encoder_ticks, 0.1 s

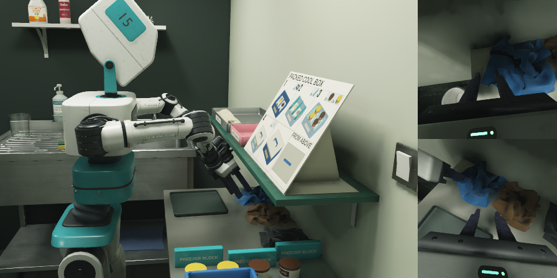R joints 95 -12 -120 76 -117 50 -97, 534 161 70, 52 23 -82, 41 -91 0, 43. L joints 89 52 -122 85 -125 33 -118, 626 360 18, 58 2 -82, 4 -100 0, 41. Torso joints 401. Base. Camera 259 -1348 673, 10 97 -24, 99 -10 1
3128,1914,683,2918,716,2613,945,43,3062,2639,656,3019,626,2419,710,41,401,0,0,2048

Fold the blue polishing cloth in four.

3126,1913,682,2916,715,2612,945,43,3073,2633,634,3017,626,2409,723,34,402,0,0,2048
